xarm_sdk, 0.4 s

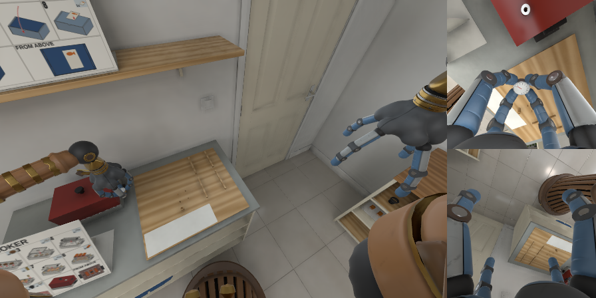R 355 -480 529, 0 0 -100, 0 100 0, 195, tips 0 -110 179, 109 0 179, 0 109 179, -109 0 179. L 539 429 187, 0 0 -100, 82 57 0, 27, tips 0 23 179, 23 0 178, 0 -24 179, -24 0 179. Base. Camera 112 -10 905, 66 -8 -75, -12 -99 0
right.set_servo_cartesian([355.3, -480.0, 529.1, -180.0, 0.2, -180.0])
right.set_gripper_position(850)
right.move_thumb(0.0, -109.6, 178.9)
right.move_index(109.4, 0.0, 179.0)
right.move_middle(0.0, 109.4, 179.0)
right.move_ring(-109.4, 0.0, 179.0)
left.set_servo_cartesian([538.9, 428.7, 187.0, -179.9, -0.1, 124.9])
left.set_gripper_position(118)
left.move_thumb(0.0, 23.0, 178.9)
left.move_index(23.4, -0.2, 177.8)
left.move_middle(-0.2, -23.7, 179.0)
left.move_ring(-23.6, 0.1, 179.1)
base.move(0.0, 0.0, 0.0)

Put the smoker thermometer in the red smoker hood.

right.set_servo_cartesian([355.4, -479.9, 529.3, -180.0, 0.1, -180.0])
left.set_servo_cartesian([560.5, 524.2, 210.4, -180.1, -0.3, 124.9])
left.set_gripper_position(54)
left.move_thumb(0.0, 8.0, 170.9)
left.move_index(5.4, 0.8, 167.8)
left.move_middle(-1.2, -1.7, 167.0)
left.move_ring(-1.6, 0.1, 167.1)
base.move(0.1, -0.1, 0.0)
